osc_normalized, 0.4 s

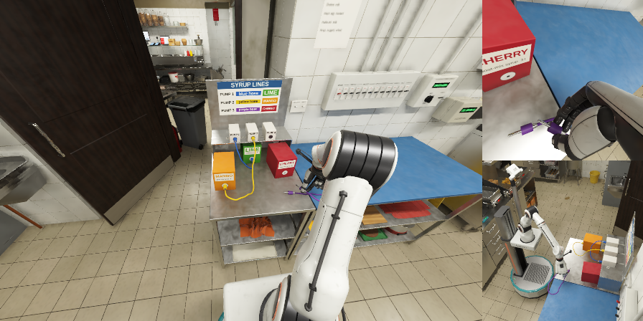R 571 -298 83, -14 33 -93, 46 -81 -35, 13, tips 21 48 177, 34 84 178, 9 81 177, -15 61 80, -31 59 73. Base. Camera 26 143 795, 76 -10 -64, -14 -99 0

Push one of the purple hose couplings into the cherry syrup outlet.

[0.027, -0.115, 0.002, -0.197, 0.052, -0.375, 1.00, 0.000, 0.000, 0.000, 0.000, 0.000, 0.000, 0.000, 0.000, 0.000, 0.000, 0.000, 0.000, 0.000, 0.000, 0.000, 0.000, 0.000, 0.000]
